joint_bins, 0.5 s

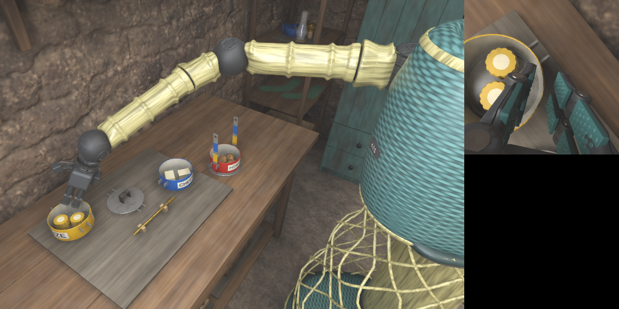R joints 88 14 68 59 78 48 48, 1042 -8 82, 47 7 -88, 13 -99 -1, 26. Torso joints 748. Base. Camera 534 633 824, 2 -77 -63, -100 -6 4

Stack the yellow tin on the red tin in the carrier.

124 127 127 125 126 124 128 58 128 128 128 128
